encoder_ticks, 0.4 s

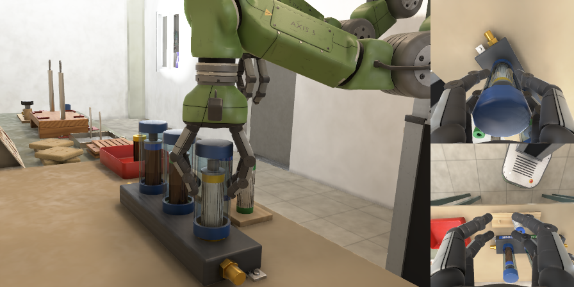R joints -10 -53 93 78 109 161 9, 365 -146 223, 0 0 -100, -34 94 0, 33, tips 18 -24 146, 18 24 146, -18 24 146, -18 -24 147. L joints -4 -7 49 68 55 -141 -135, 500 171 121, 0 0 -100, 97 -24 0, 40, tips 19 27 145, 18 -28 146, -18 -27 146, -18 26 146. Torso joints 809. Base. Camera 617 707 300, -21 -95 -21, -98 21 3
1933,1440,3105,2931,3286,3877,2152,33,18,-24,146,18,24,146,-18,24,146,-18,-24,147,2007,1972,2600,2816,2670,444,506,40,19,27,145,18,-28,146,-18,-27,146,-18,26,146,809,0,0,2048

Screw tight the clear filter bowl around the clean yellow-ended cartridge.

1933,1441,3105,2931,3286,3877,2152,33,18,-24,146,18,24,146,-18,25,146,-18,-24,147,2009,1972,2604,2812,2674,443,510,49,18,34,145,18,-34,146,-18,-34,145,-18,34,145,809,0,0,2048
